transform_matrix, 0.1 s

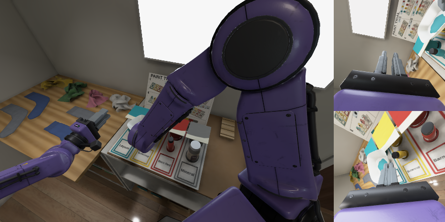R 487 -125 195, 64 -20 -74, -77 -24 -60, 2. L 565 11 301, 64 -77 0, 0 0 -100, 18. Base. Camera 122 -38 684, 63 -34 -70, -47 -88 0
right matrix: 0.054 -0.766 0.640 0.487 -0.950 -0.238 -0.204 -0.125 0.309 -0.597 -0.741 0.195; gripper: 0.002
left matrix: -0.767 -0.003 0.642 0.565 -0.642 -0.003 -0.767 0.011 0.004 -1.000 0.000 0.301; gripper: 0.018
base: 0.000 0.000 0.000

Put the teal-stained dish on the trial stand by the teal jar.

right matrix: 0.257 -0.695 0.671 0.511 -0.918 -0.393 -0.056 -0.074 0.302 -0.602 -0.739 0.195; gripper: 0.000
left matrix: -0.767 -0.004 0.642 0.566 -0.642 -0.003 -0.767 0.011 0.005 -1.000 0.000 0.301
